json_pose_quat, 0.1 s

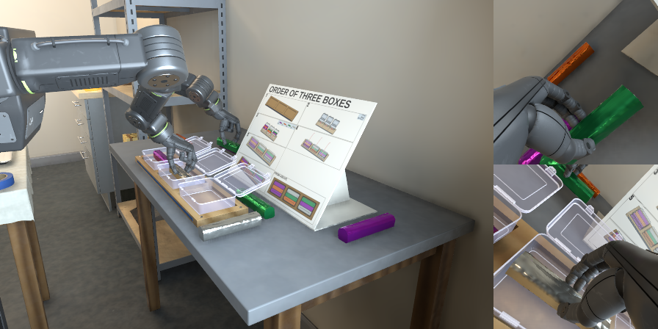R 451 90 43, 0 2 -100, 98 18 1, 22, tips 12 20 105, 20 55 105, 5 55 105, -8 36 47, -18 35 43. L 643 251 69, 0 0 -100, -98 -19 0, 22, tips 13 -20 104, 19 -54 105, 5 -54 106, -8 -34 51, -18 -33 46. Base. Camera 306 -917 391, 30 90 -32, 95 -32 -1
{"right": {"position": [0.451, 0.090, 0.043], "rotation": [0.004, -0.639, -0.769, -0.008], "gripper": 0.022, "thumb": [0.012, 0.020, 0.105], "index": [0.020, 0.055, 0.105], "middle": [0.005, 0.055, 0.105], "ring": [-0.008, 0.036, 0.047], "little": [-0.018, 0.035, 0.043]}, "left": {"position": [0.643, 0.251, 0.069], "rotation": [0.002, 0.772, -0.636, 0.000], "gripper": 0.022, "thumb": [0.013, -0.020, 0.104], "index": [0.019, -0.054, 0.105], "middle": [0.005, -0.054, 0.106], "ring": [-0.008, -0.034, 0.051], "little": [-0.018, -0.033, 0.046]}, "base": [0.000, 0.000, 0.000]}

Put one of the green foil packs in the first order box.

{"right": {"gripper": 0.008, "thumb": [0.013, 0.024, 0.103], "index": [0.020, 0.052, 0.105], "middle": [0.005, 0.053, 0.105], "ring": [-0.008, 0.036, 0.046]}, "left": {"gripper": 0.008, "thumb": [0.015, -0.035, 0.101], "index": [0.019, -0.048, 0.103], "middle": [0.005, -0.046, 0.102], "ring": [-0.008, -0.034, 0.050], "little": [-0.017, -0.033, 0.045]}}
